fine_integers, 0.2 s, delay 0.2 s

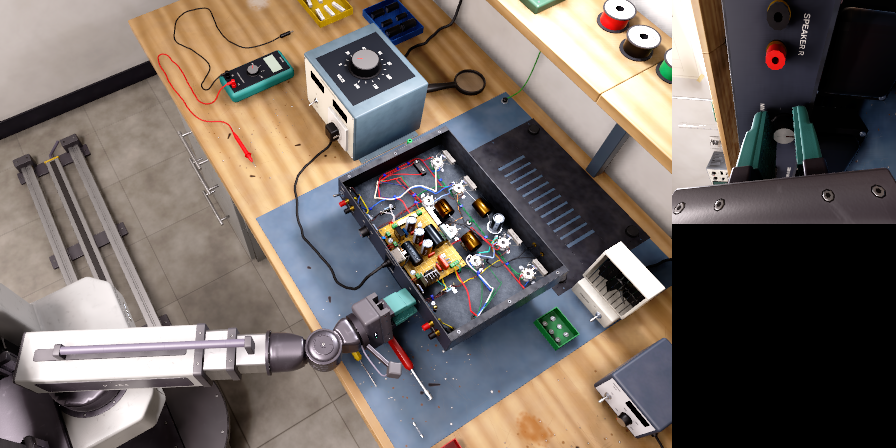R 652 -220 117, 100 0 0, 0 -28 -96, 20. Camera 352 -489 1139, 23 42 -88, 86 -50 -1
65163,-21951,11727,-14197,10595,-14097,1951

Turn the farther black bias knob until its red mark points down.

65084,-21892,11827,-14191,10588,-14106,4551
